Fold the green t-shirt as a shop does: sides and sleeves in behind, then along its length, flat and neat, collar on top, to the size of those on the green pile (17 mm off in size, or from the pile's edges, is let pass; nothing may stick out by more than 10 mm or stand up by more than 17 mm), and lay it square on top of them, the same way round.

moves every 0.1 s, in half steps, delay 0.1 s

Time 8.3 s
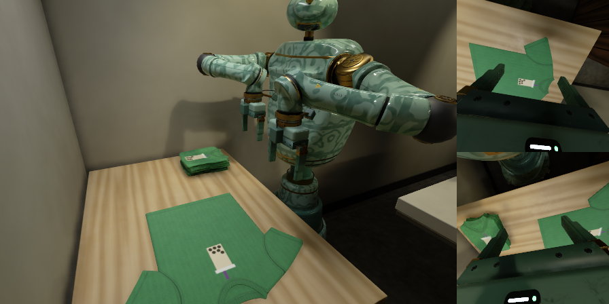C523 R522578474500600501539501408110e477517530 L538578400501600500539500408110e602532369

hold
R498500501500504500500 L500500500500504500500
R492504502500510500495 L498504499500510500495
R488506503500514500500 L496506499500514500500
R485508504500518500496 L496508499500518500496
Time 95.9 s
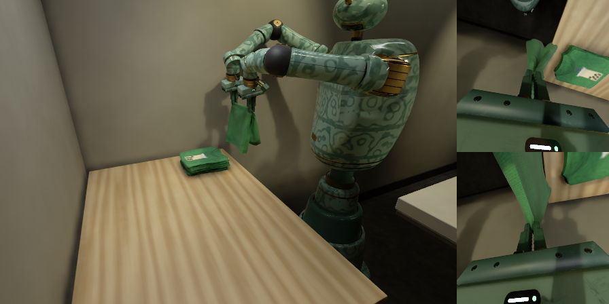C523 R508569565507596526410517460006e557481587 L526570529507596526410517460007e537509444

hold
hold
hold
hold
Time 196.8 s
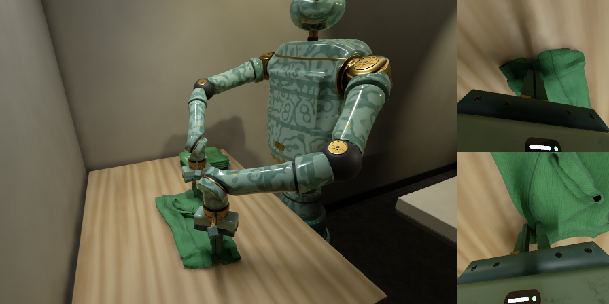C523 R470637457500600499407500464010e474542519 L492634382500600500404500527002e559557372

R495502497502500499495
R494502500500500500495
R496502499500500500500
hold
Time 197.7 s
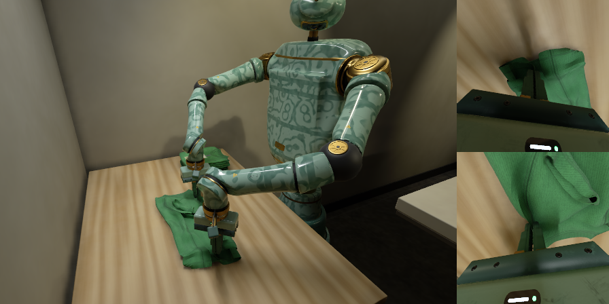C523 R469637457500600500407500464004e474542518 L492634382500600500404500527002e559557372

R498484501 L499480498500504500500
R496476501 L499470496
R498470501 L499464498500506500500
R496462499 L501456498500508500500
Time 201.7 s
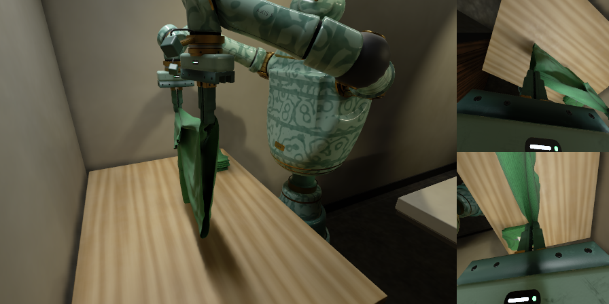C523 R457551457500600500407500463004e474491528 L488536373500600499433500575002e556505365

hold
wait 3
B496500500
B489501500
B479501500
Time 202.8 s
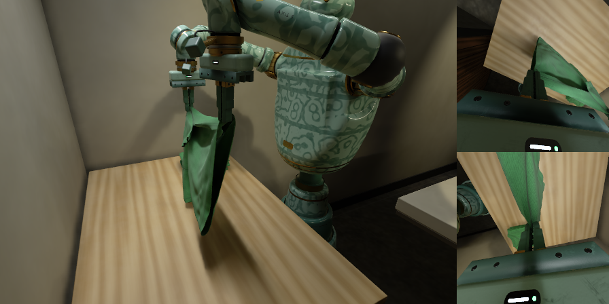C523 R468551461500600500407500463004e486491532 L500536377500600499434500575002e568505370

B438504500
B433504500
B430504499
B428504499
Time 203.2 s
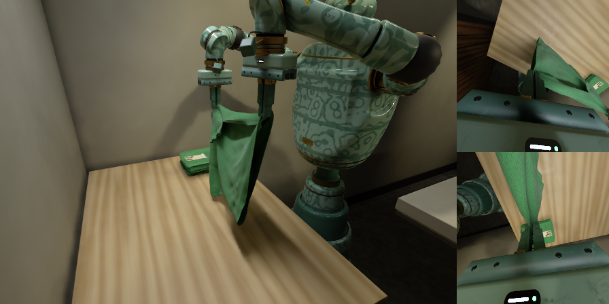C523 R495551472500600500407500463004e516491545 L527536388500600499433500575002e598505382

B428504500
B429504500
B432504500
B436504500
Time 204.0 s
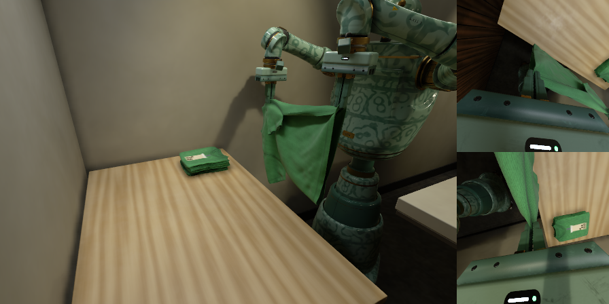C523 R543551492500600500407500463004e559491563 L574536408499600499434500575002e641505400

B475501500
B486501500
hold
hold
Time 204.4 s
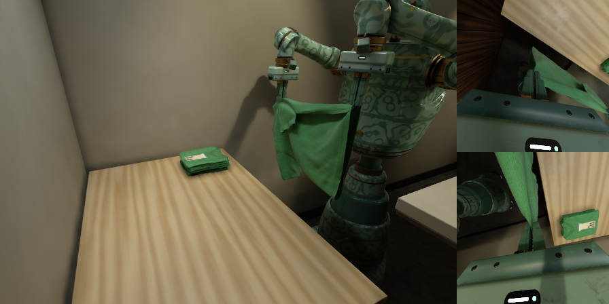C523 R553551496500600500407500463004e569491567 L584535412499600499434500575002e652505404

hold
hold
hold
hold
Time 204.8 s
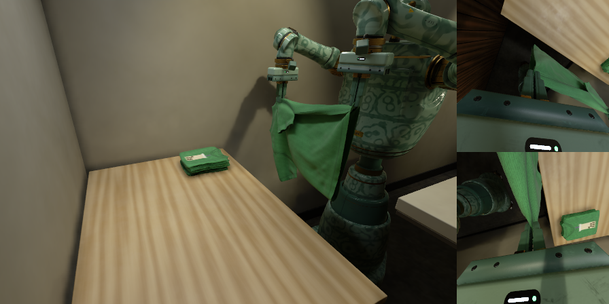C523 R553551496500600500407500463004e570491567 L584536412500600499434500575002e652505404

hold
hold
hold
hold
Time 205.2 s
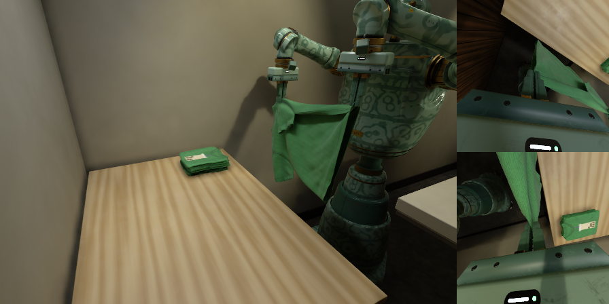C523 R552551496500600500407500463004e570491567 L584536411500600499434500575002e652505404

hold
hold
hold
hold
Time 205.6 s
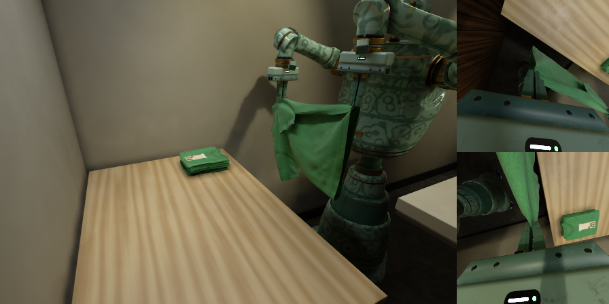C523 R553551496500600500407500463004e570491567 L584536411500600499434500575002e652505404

hold
hold
hold
hold
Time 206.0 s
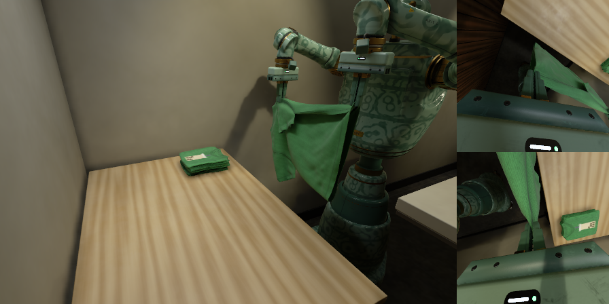C523 R553551496500600500407500463004e570491567 L584536412500600499434500575002e652505404

hold
hold
hold
hold
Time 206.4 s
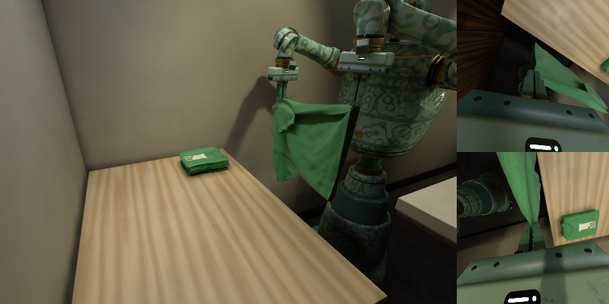C523 R553551496500600500407500463004e570491567 L584536412500600499434500575002e652505404

hold
hold
hold
hold
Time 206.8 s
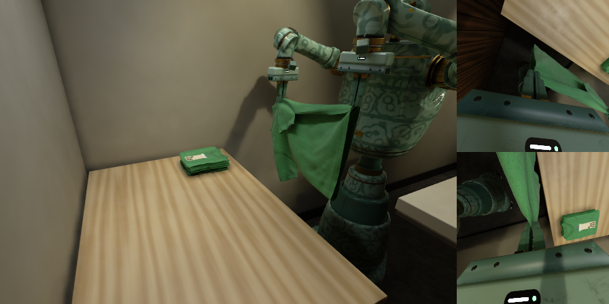C523 R553551496500600500407500463004e570491567 L584536412500600499434500575002e652505404

hold
hold
hold
hold
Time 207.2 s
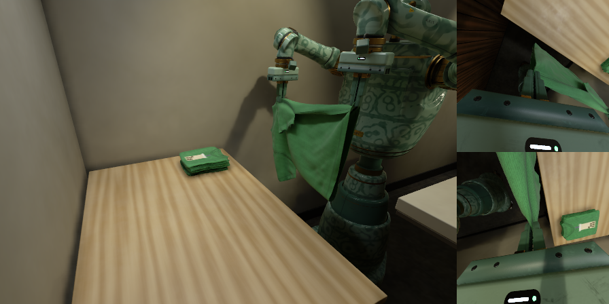C523 R553551496500600500407500463004e570491567 L584536412500600499434500575002e652505404

hold
hold
hold
R502508501 L500508500
R503516503 L500520500
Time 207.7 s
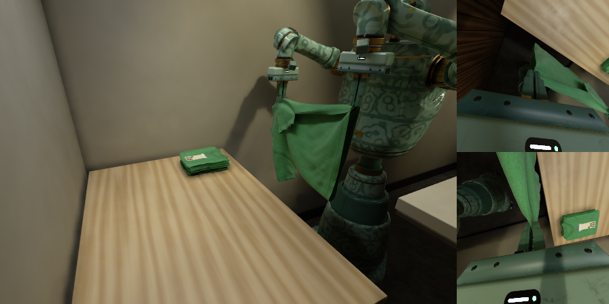C523 R553551496500600500407500463004e570491567 L584536412500600499434500575002e652505404

R505524503 L500530500
R505528503 L500536500
R507536504 L501542502
R507540504 L500548500
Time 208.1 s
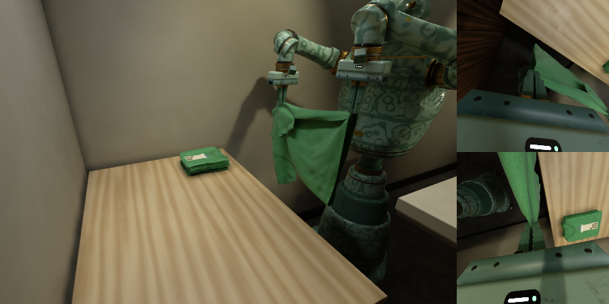C523 R553556496500600500407500463004e569494567 L583542411500600499434500575002e652509403

R507544504 L500554500
R508550506 L500560500
R508554508 L498566501
R508558508 L499570502
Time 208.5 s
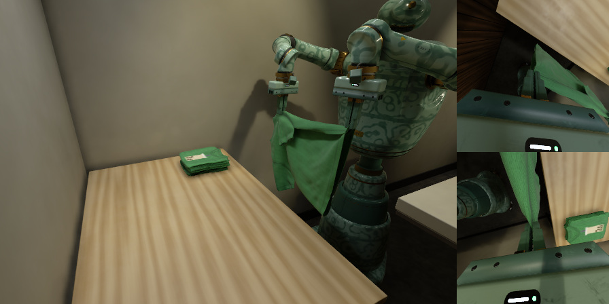C523 R555567497500600500407500463004e566500568 L583555411500600499434500575002e653518402

R510560508 L498572501
R510562508 L498576501
R510564508 L498578501
R510566508 L498580501
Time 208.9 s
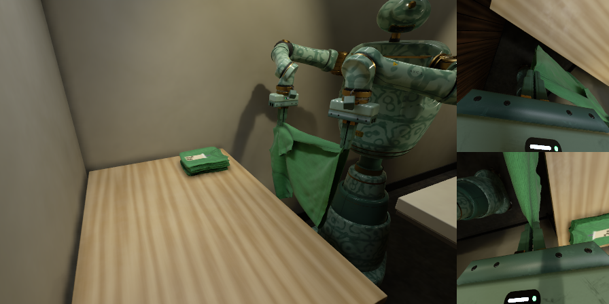C523 R556578499500600500407500463004e565505569 L583568411500600499434501575002e653526401

R510566508 L498580501
R510566508 L498580501
R510566508 L498578501
R510564508 L498576501
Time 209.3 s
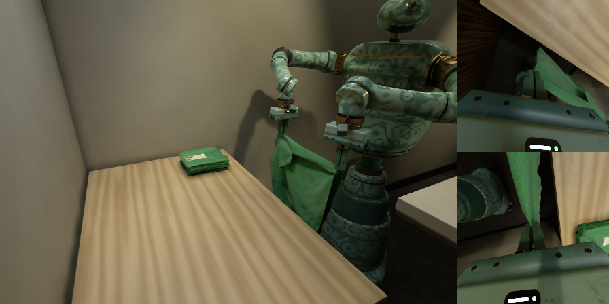C523 R558592500500600500407500463004e564513569 L582585411500600499434501575002e654536403

R510560508 L500574500
R510558506 L500572500501500502500
R510554506 L498568501
R508552506 L498562501500500500500
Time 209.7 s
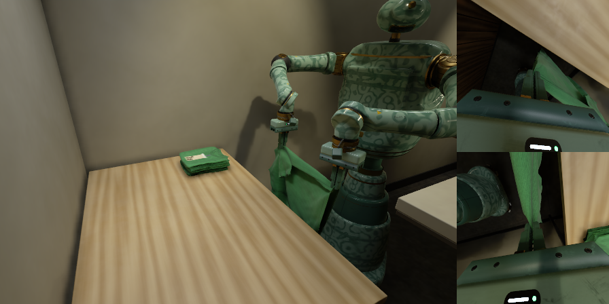C523 R560605501500600500407500463004e564521568 L582601411500600500434500575002e654544405

R508548506 L500556500
R506544507 L501552502
R505536505 L500546500
R505532505 L500538500
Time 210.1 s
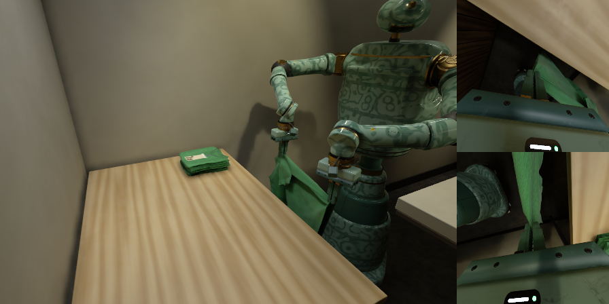C523 R562617503500600500407500463004e564528567 L581615412501600500434500575002e653551409

R505526503 L498530501
R505520503 L500524500
R502510501 L500514500
hold
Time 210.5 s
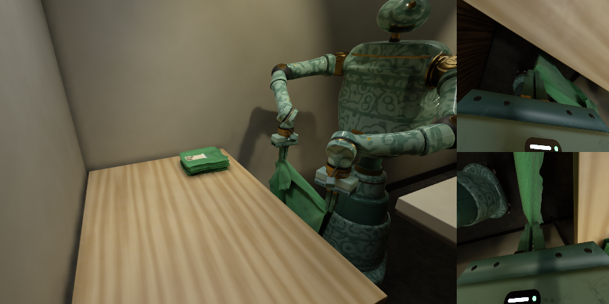C523 R562621503500600500407500463004e565531567 L581621411500600500434500575002e652554411

hold
hold
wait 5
B501500500
B502500500
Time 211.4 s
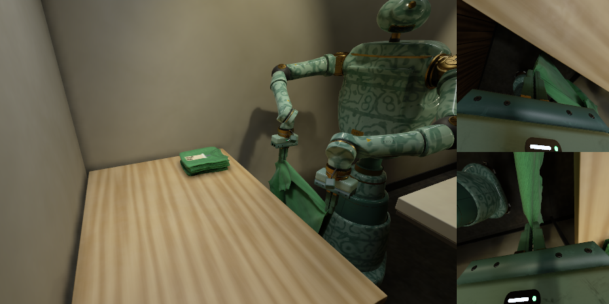C523 R562622503500600500407500463004e565531567 L581622411500600500434500575002e652554411

B504500500
B506500500
B508499500
B509499500
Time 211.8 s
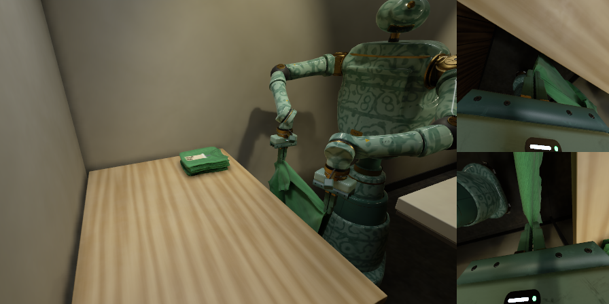C523 R561622502500600500407500463004e563531566 L579622411500600500434500575002e651554410

B510499500
B512499500
B514499500
B516499500
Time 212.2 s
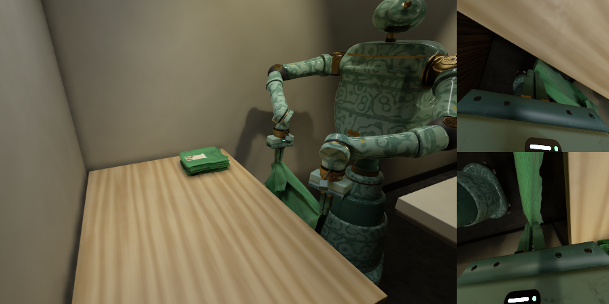C523 R556622501500600500407500463004e558531564 L574622409500600500434500575002e645554408

B517499500
B518499500
B519499500
B520499500
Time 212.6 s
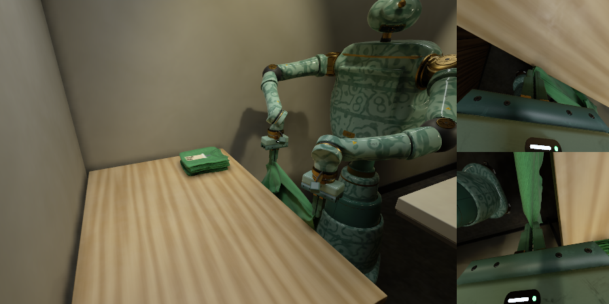C523 R550622498500600500407500463004e553531562 L568622406500600500434500575002e640554406

B521499500
B523499500
B524498500
B525498500
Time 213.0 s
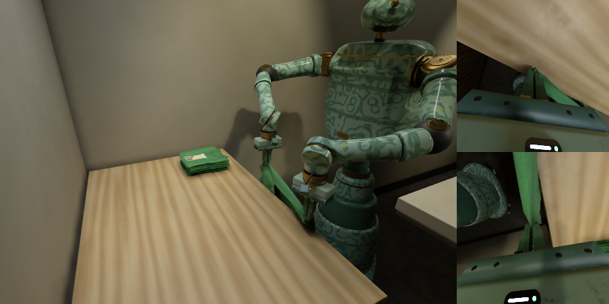C523 R540622494500600500407500463004e543531558 L559622402500600500434500575002e630554402

B525498500
B526499500
B527499500
B527498500
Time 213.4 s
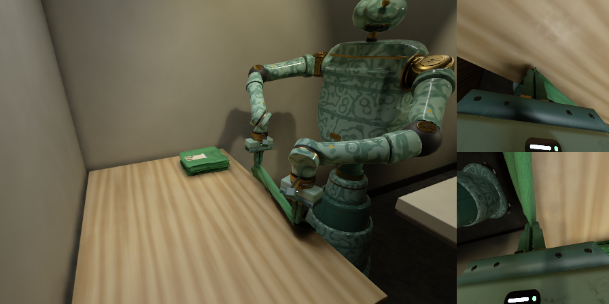C523 R530622490500600500407500463004e532531554 L549622398500600500434500575002e620554398

B527498500
B528498500
B528498500
B528498500
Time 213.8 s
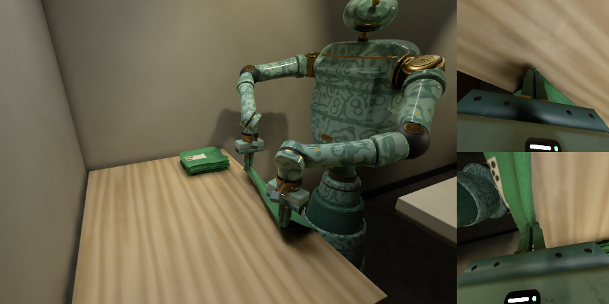C523 R519622486500600500407500463004e522531550 L538622394500600500434500575002e609554394

B528499500
B528498500
B528498500
B528498500
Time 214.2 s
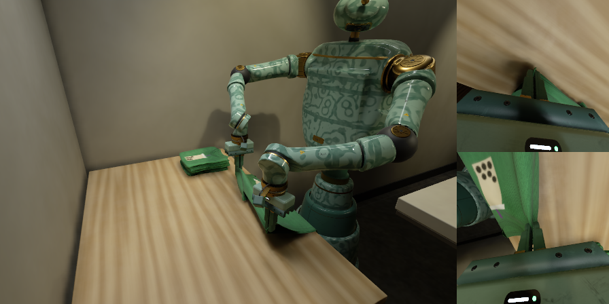C523 R510622482500600500407500463004e514531546 L529622390500600500434500575002e601554390

B527499500
B526498500
B526498500
B526498500
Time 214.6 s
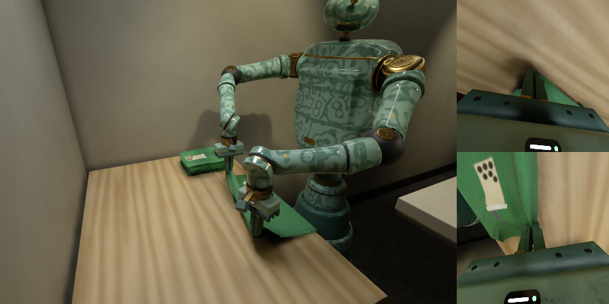C523 R500622478500600500407500463004e503531542 L518622386500600500434500575002e591554386

B525499500
B524499500
B522499500
B521498500
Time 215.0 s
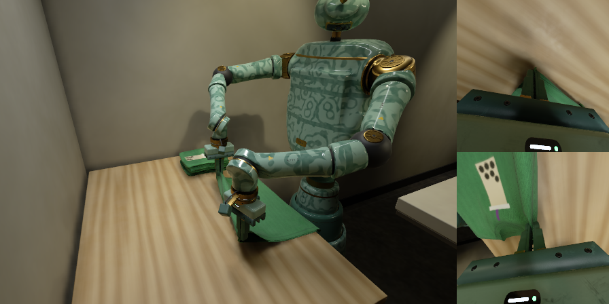C523 R490622474500600500407500463004e493531538 L509622382500600500434500575002e581554382

B520498500
B519499500
B518499500
B517499500
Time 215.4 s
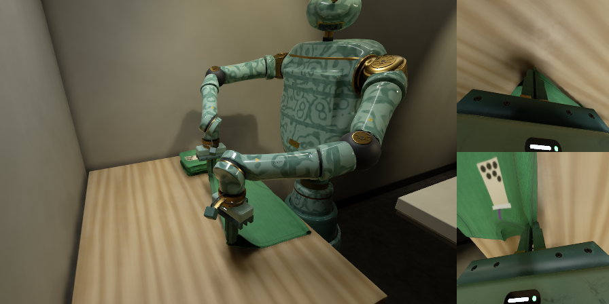C523 R482622471500600500407500463004e486531535 L501622379500600500434500575002e573554379

B515499500
B514499500
B512499500
B511499500
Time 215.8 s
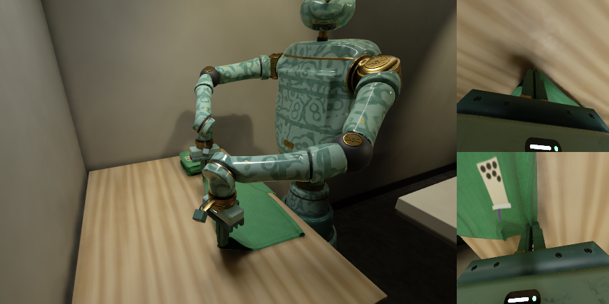C523 R476622469500600500407500463004e480531533 L495622377500600500434500575002e567554377

B509500500
B507500500
B506500500
L502498501 B504500500
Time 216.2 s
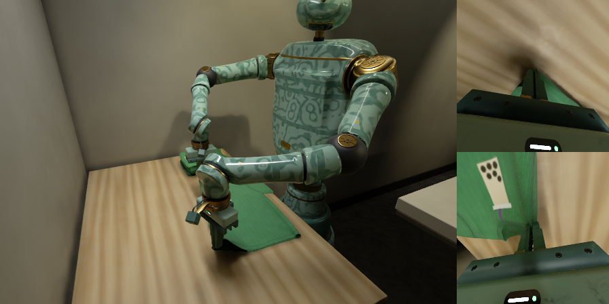C523 R473622467500600500407500463004e475531531 L492622376500600500434500575002e563554375

B502500500
hold
hold
hold
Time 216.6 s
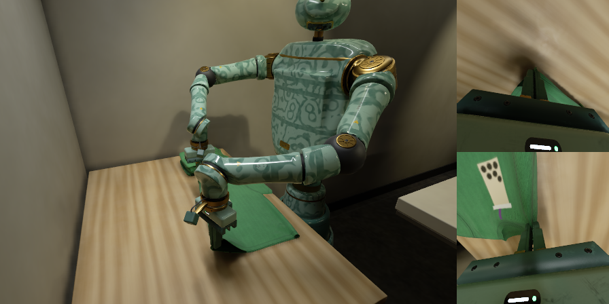C523 R473622467500600500407500463004e475531531 L491622375500600500434500575002e562554375

hold
R498502501 L498504499
R496506499 L495508497
R493512498 L491514498
R491516496 L488518495
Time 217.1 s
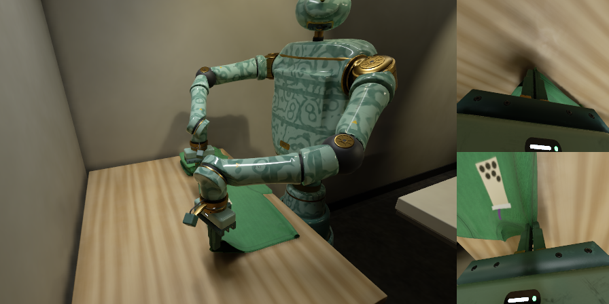C523 R472623467500600500407500463004e475532530 L491623375500600500434500575002e562554376

R489518497 L486522493
R488518495 L484524494
R487520497 L484526494
R487520497 L482526494
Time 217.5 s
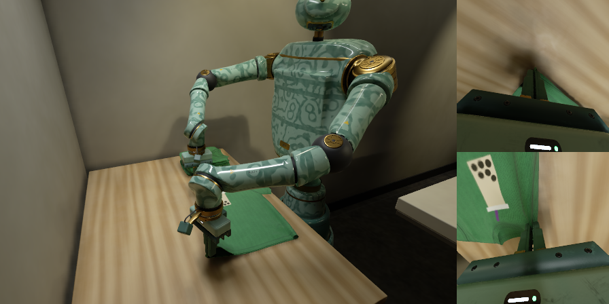C523 R470627466500600500407500463004e476534529 L487628374500600500434500575002e558555379

R489518497 L484524494
R491516496 L486520493
R491514496 L488516495
R493510498 L493510496
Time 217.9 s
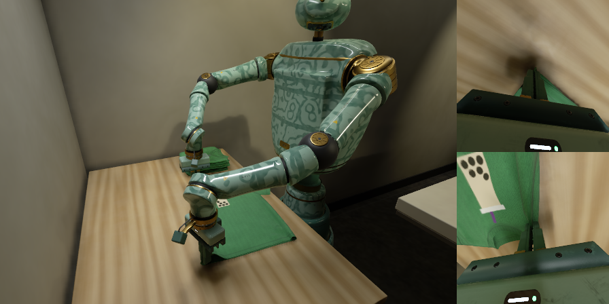C523 R467631465500600500407500463004e477538527 L484633372501600500434500575002e552556385

L497504497
hold
hold
L501500502
L501500502500500500520
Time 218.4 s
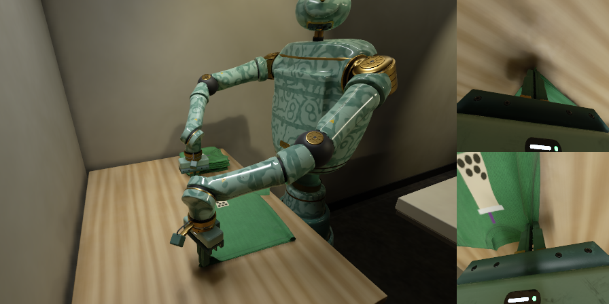C523 R466632465500600499407500463004e477539526 L484634372500600500434500575002e550556388

hold
hold
L500498500
L500498500500500500520
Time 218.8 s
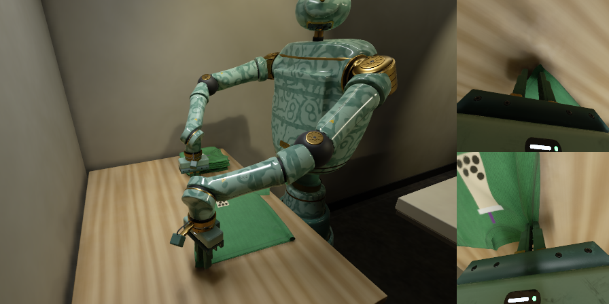C523 R466632465500600500407500463004e477539526 L484634372500600500434500575022e550556388

L500494500
L500490500
L500486500
L502486501
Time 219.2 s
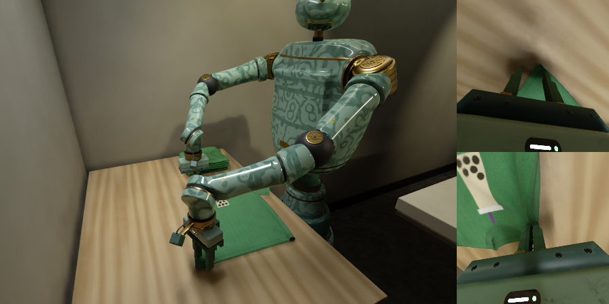C523 R466632465500600500407500463004e477539526 L483633372500600500434500575042e550556387

L502486501
L502486501500498500500
L502484501502488499500
L505482503502478499500
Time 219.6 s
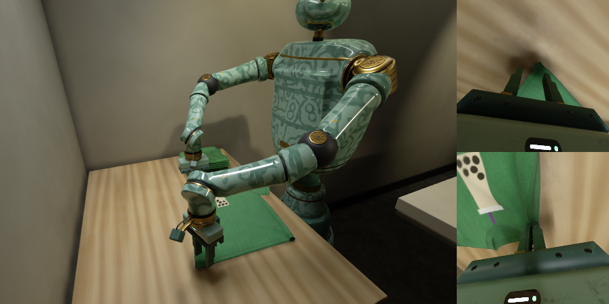C523 R466632465500600500407500463004e477539526 L484630372500600500433500574042e552555385

L505480505500472500500
L507480504500470500500
L507482504500468500500
L510482506500466500500
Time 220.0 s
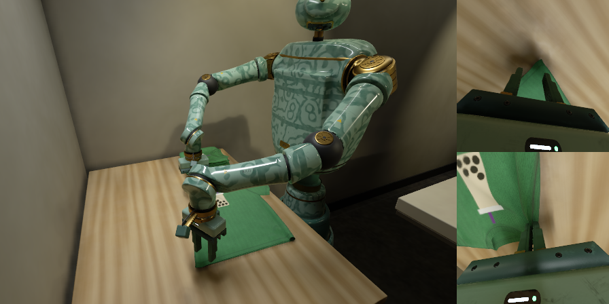C523 R466632465500600500407500463004e477539526 L484627373500600500421500561042e554555382

L510482506502464499500
L510480508502464499500
L510482508500464500500
L513484509500464500500
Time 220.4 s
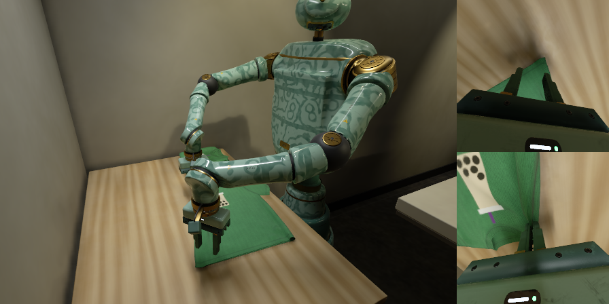C523 R466632465500600500407500463004e477539526 L486623374500600500407500536042e558554379

L513486509502464499500
L511486510502464499500
L510488508499464498500e507490488
L512488507499466498500
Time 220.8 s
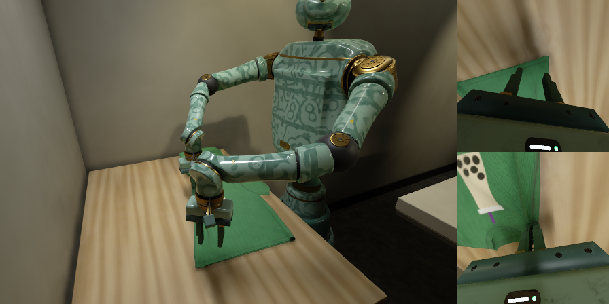C523 R466632465500600500407500463004e477539526 L488620376500600501401500514042e560554377

L510490508502468499500
L510494508502468499500
L508496506500470500500
L506496507500474500500
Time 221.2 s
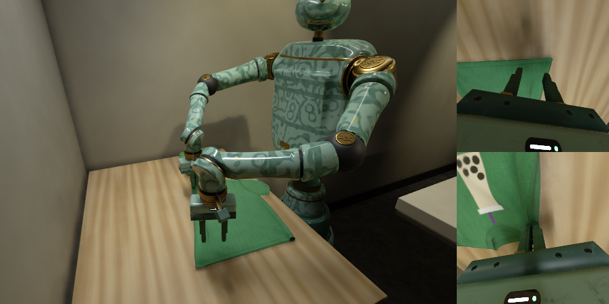C523 R466632465500600500407500463004e477539526 L491618377500600500401500487042e562552374

L506498507500476500500
L506500507502478499500
L505500505502480499500
L505500503500482500500
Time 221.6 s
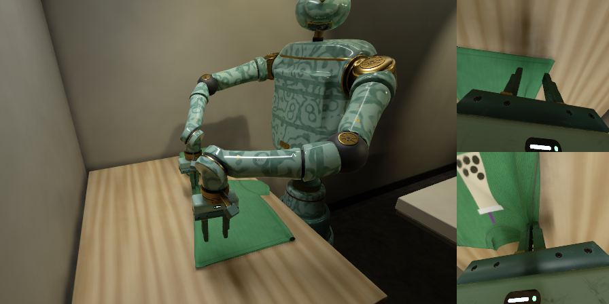C523 R466632465500600500407500463004e477539526 L491618379500600500404500472042e563552374

hold
L502500501500496500500
L500498500
hold
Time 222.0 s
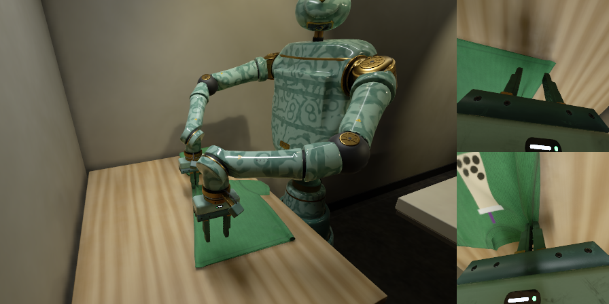C523 R466632465500600500407500463004e477539526 L492618379500600500407500464042e563552373

L500500500
L502508501
L502516501500500500497
L502524501
